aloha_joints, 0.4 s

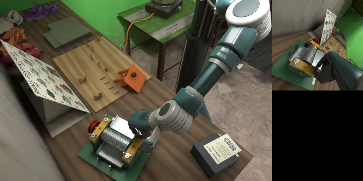R joints 92 -12 125 71 31 57 -79, 523 -416 927, 1 0 -100, -64 -77 0, 0, tips 15 36 123, 16 55 124, 6 44 73, -10 40 64, -21 39 58. Torso joints 787. Base. Camera 837 -440 1556, -64 4 -77, 8 100 -2
[1.605, -0.206, 2.181, 1.233, 0.541, 0.989, -1.385, 0.00, 0.015, 0.036, 0.123, 0.016, 0.055, 0.124, 0.006, 0.044, 0.073, -0.010, 0.040, 0.064, -0.021, 0.039, 0.058, 0.787, 0.000, 0.000, 0.000]

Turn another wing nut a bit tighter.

[1.610, -0.196, 2.204, 1.225, 0.513, 0.983, -1.365, 0.05, 0.015, 0.032, 0.125, 0.015, 0.063, 0.126, 0.007, 0.043, 0.074, -0.010, 0.041, 0.065, -0.021, 0.039, 0.059, 0.787, 0.000, 0.000, 0.000]
